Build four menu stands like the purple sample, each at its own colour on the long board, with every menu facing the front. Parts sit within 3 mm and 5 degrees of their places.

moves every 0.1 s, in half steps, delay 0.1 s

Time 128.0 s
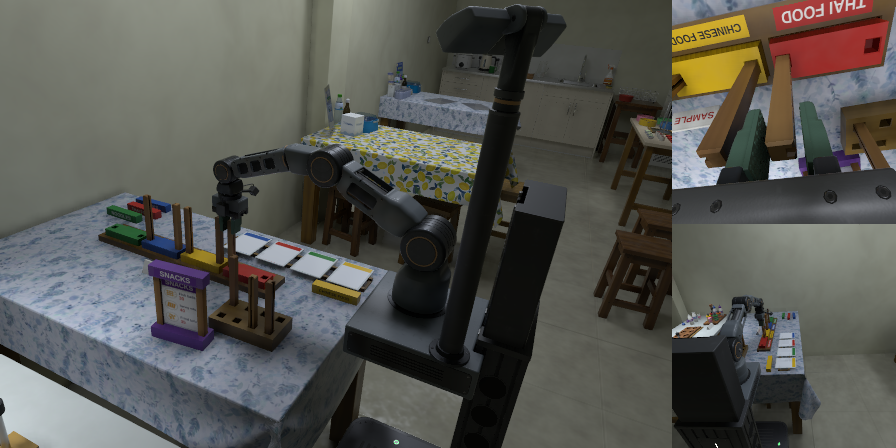C525 R431661581499600501591501458029e504591542

R501436498500496500500
R502446494500488500500
R509452480500476500500
R515458465499468497500
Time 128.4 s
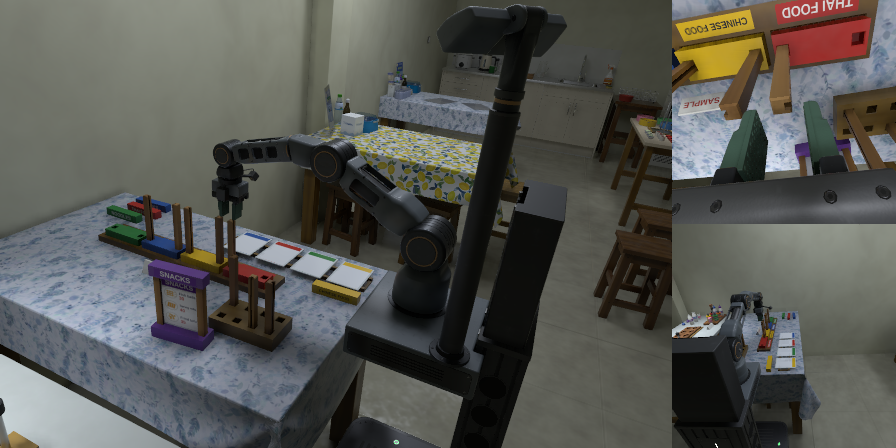C525 R432649581499600501592501461035e506587541

R522466448499462497500
R525480441500462500500
R526490437500462500500
R527496435500462500500
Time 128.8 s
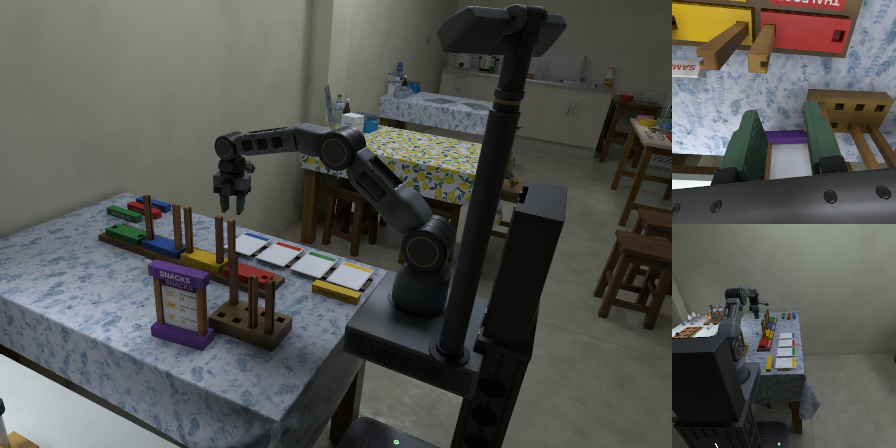C525 R436642571500600501599501485035e511576535

R527502435498462499500
R528504434498462499500
R527506435499462497500
R526508437501462498500
